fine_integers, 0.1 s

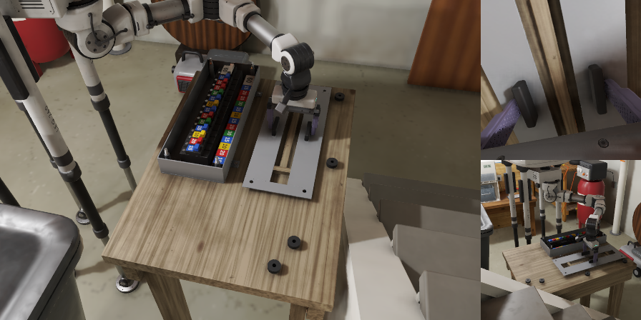R 770 -73 37, 0 0 -100, -98 19 0, 110. Base. Camera 711 -937 856, -7 67 -74, 100 7 -4
76959,-7282,3671,20025,-24204,10,10994,0,0,0

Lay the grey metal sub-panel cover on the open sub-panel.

76949,-7286,3151,20026,-24215,17,9494,-9,-9,0
